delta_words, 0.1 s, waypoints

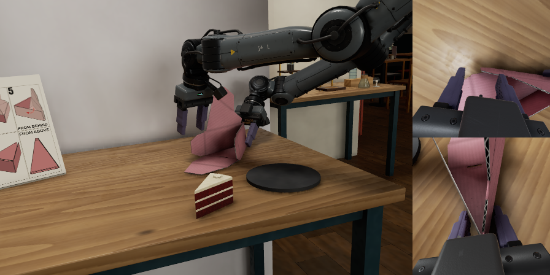R 92 286 1069, -38 70 -60, -84 0 54, 42. L -55 207 959, -17 95 25, 80 -1 60, 54. Base. Camera 306, -1 24 97, 100 6 0

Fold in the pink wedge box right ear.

R right 1 down 1 tipright 1 close 5 L left 29 down 13 near 8 tipaway 1 cw 8 tipleft 1 close 32 B500500500
